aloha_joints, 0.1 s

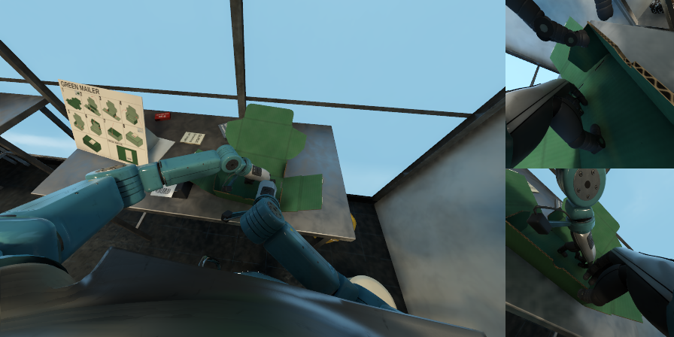R joints 15 -1 -59 113 -31 -97 55, 361 23 86, 13 -1 -99, 99 -7 13, 20, tips 15 29 124, 21 64 125, 4 64 126. L joints 50 28 -73 83 62 -42 -38, 477 59 0, 24 5 -97, -15 99 2, 28, tips 16 -17 107, 16 -77 107, 7 -43 74. Torso joints 408. Base. Head 11 53. Camera 110 14 596, 59 11 -80, 19 -98 0
[0.867, 0.486, -1.282, 1.455, 1.083, -0.740, -0.664, 0.29, 0.016, -0.017, 0.107, 0.016, -0.077, 0.107, 0.007, -0.043, 0.074, 0.255, -0.015, -1.037, 1.970, -0.534, -1.689, 0.960, 0.20, 0.015, 0.029, 0.124, 0.021, 0.064, 0.125, 0.004, 0.064, 0.126, 0.408, 0.000, 0.000, 0.000, 0.191, 0.927]

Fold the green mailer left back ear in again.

[0.866, 0.484, -1.285, 1.450, 1.080, -0.742, -0.664, 0.30, 0.016, -0.017, 0.107, 0.016, -0.078, 0.108, 0.007, -0.044, 0.074, 0.244, 0.001, -1.031, 1.920, -0.521, -1.626, 0.982, 0.12, 0.015, 0.033, 0.124, 0.021, 0.059, 0.125, 0.004, 0.058, 0.126, 0.408, 0.000, 0.000, 0.000, 0.190, 0.927]
